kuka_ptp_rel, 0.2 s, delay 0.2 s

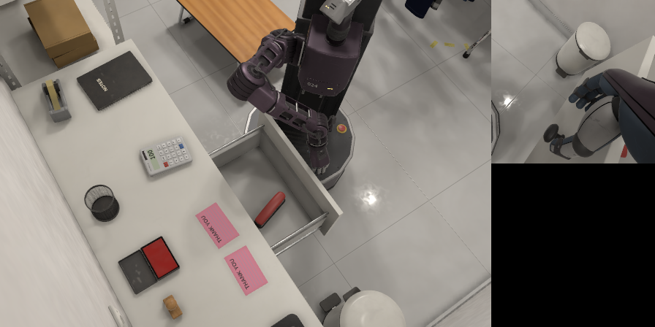R joints 121 18 -119 122 92 -50 56, 367 28 747, -25 -24 -94, 67 66 -34, 51, tips 12 7 104, 18 71 105, 3 72 105, -11 73 102, -22 74 92. Torso joints 413. Camera 1111 -137 2203, -42 -4 -91, -21 98 6

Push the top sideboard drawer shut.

PTP_REL {A1 0.24, A2 0.63, A3 -1.00, A4 0.01, A5 -1.94, A6 -0.11, A7 2.35}
GRIP(51.8)
